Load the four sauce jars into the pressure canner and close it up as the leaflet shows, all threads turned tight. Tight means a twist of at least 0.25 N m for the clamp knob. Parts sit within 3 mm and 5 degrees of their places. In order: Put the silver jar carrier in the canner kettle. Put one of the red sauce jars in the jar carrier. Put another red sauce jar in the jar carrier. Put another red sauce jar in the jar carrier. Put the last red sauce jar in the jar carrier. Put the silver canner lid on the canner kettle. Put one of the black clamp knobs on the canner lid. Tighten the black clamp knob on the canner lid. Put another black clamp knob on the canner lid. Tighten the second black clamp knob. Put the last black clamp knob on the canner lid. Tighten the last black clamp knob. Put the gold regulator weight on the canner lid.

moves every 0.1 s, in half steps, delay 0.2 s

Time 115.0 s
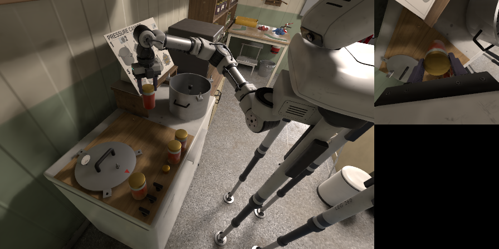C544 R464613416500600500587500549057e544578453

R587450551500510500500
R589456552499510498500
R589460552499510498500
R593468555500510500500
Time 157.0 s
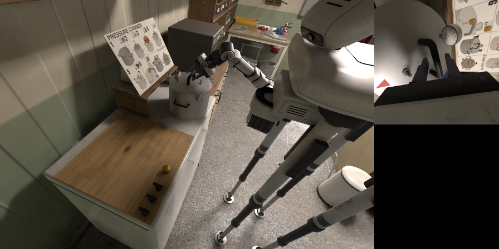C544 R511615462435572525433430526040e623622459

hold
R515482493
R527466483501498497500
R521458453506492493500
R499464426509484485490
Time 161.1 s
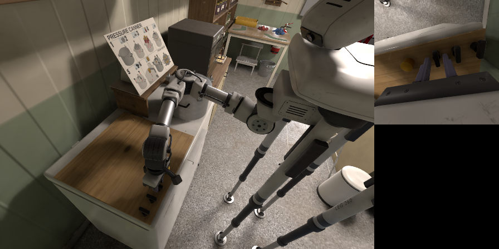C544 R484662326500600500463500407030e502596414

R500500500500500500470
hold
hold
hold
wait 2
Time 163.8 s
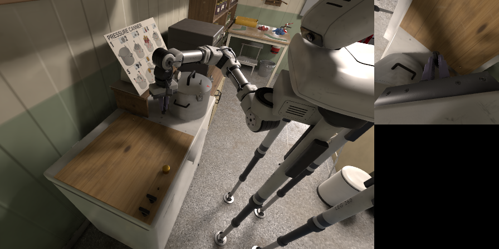C544 R481626404500600500415500447011e550584458

R498462611500526500500
R498464611500526500500
R498466611502524499500
R498470613503524501500
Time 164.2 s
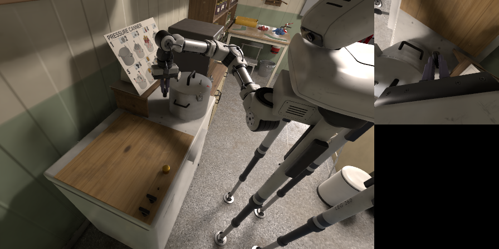C544 R480618428500600499407500464011e560582461

R501472614503524501500
R501474614500522500500
R503476613500520500500
R502488611500520500500
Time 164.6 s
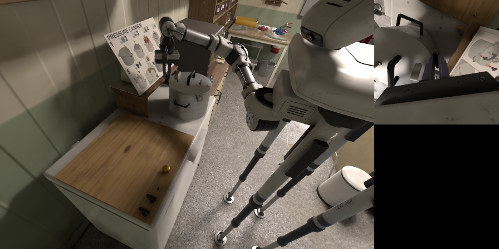C544 R481612451500600500402500481011e566580462

R502498602503518501500
R501502565503512501500
R501502526
hold
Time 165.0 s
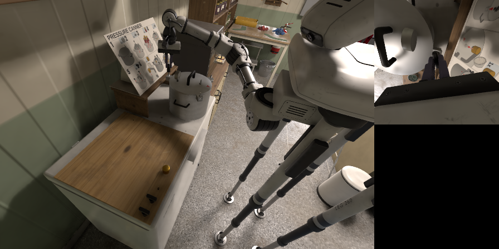C544 R481610473500600500400500494011e566580462

hold
hold
hold
R499508498
R497518499
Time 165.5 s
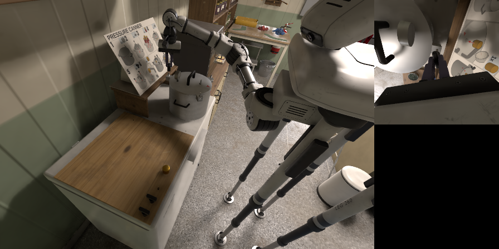C544 R481610474500600500400500495011e567580462

R498526501
R500526500
R500524500
R500524500
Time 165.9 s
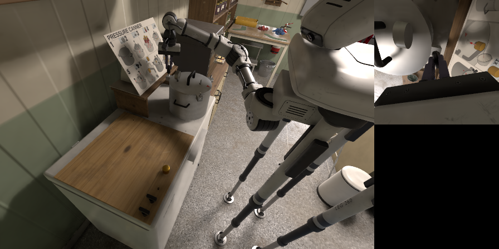C544 R481614474500600500400500495011e567582462

R500518500
R500510500500506500500
R500506500500544500500
R500506500497586499500
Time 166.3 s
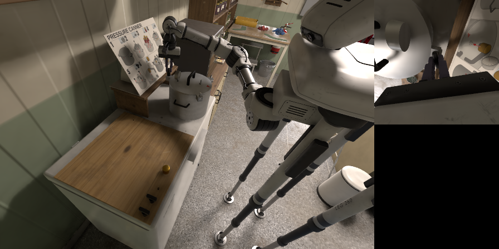C544 R481617474500600500400500495011e568584463

R500506500497610499500
R500506500498616501500
R501506497498616501500
R499506498498616501500
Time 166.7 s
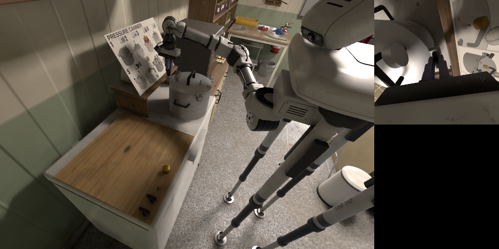C544 R481617474500600500415500552011e568582463

R499504498498614501500
R499504498498614501500
R499504498498616501500
R499504498498616501500
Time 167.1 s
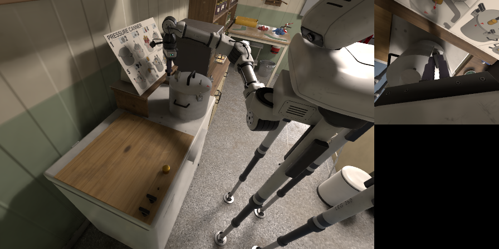C544 R481617474501600501479500598011e569578461

R499504498499616503500
R499504498499608503531
R499502498499570503500
R499502498500528500500
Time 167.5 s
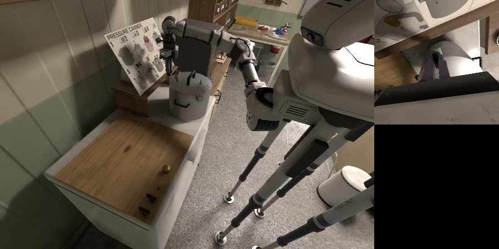C544 R481618474501600500557500582011e569574460

R500500500500506500500
R500500500
hold
hold
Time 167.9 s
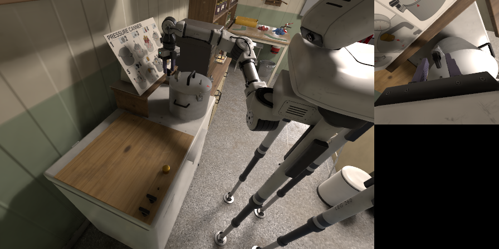C544 R481618474500600500573500568042e569572459

hold
R487498519500484500500
R478498539500468500500
R487500548500460500500
R503500545501460502500
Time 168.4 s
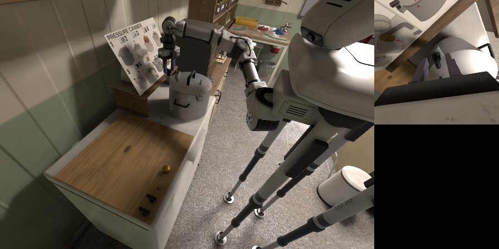C544 R481618475500600500570500571042e569572459

R518500536501460502500
R528498527502462499500
R531500515502462499500
R530500499500460500500
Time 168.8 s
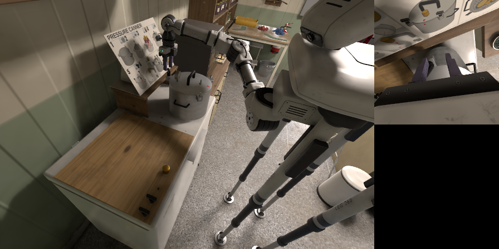C544 R480618484500600499547501588042e566576460

R529502487500460500500
R525500478500460500500
R512500468500460500500
R496500462500460500500
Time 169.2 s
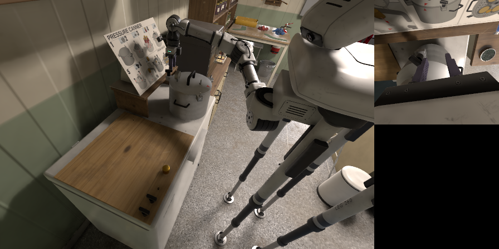C544 R486618484500600500521500598042e572576461

R477500464499460498500
R463500471499460498500
R455500479500460500500
R451500485500460500500
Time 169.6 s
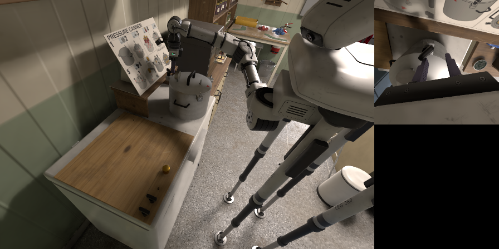C544 R486618478500600500492500600042e573577462

R453500497500462500500
R456500509500462500500
R465502525501462502500
R477502532501460502500
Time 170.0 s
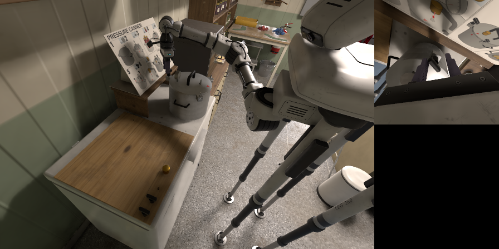C544 R477618475501600500464500593042e563578460

R495502533500460500500
R512500527500462500500
R522500523501462502500
R527500521501460502500
